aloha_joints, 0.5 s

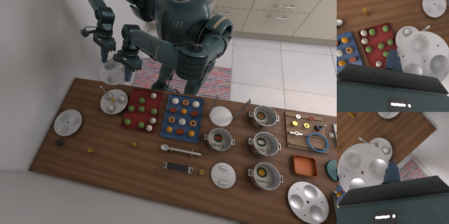R joints 131 51 -114 133 -96 75 81, 416 -179 227, 50 -1 -86, 0 -100 1, 0. L joints 120 14 -100 114 -94 83 101, 413 0 226, 50 4 -87, 3 -100 -3, 0. Torso joints 343. Base. Camera 568 455 833, -24 -29 -93, -67 74 -6
[2.088, 0.246, -1.745, 1.998, -1.640, 1.457, 1.769, 0.00, 2.282, 0.889, -1.990, 2.316, -1.674, 1.301, 1.409, 0.00, 0.343, 0.000, 0.000, 0.000]

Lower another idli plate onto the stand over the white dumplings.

[2.019, 0.218, -1.792, 1.682, -1.676, 1.357, 1.498, 0.00, 2.180, 0.770, -2.014, 1.976, -1.664, 1.177, 1.199, 0.00, 0.342, 0.000, 0.000, 0.000]
